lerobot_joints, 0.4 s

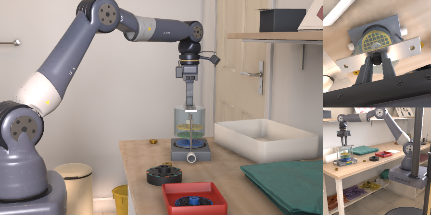R joints -25 46 46 0 87 39, 586 242 179, 0 0 -100, -25 -97 0, 20. Torso joints 419. Camera 162 -1097 391, 24 96 -16, 97 -24 0
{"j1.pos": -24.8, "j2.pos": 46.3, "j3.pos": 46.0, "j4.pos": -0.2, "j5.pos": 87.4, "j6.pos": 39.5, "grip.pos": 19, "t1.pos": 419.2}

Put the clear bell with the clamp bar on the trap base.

{"j1.pos": -24.7, "j2.pos": 46.6, "j3.pos": 46.2, "j4.pos": -0.2, "j5.pos": 87.0, "j6.pos": 39.4, "grip.pos": 0, "t1.pos": 419.3}
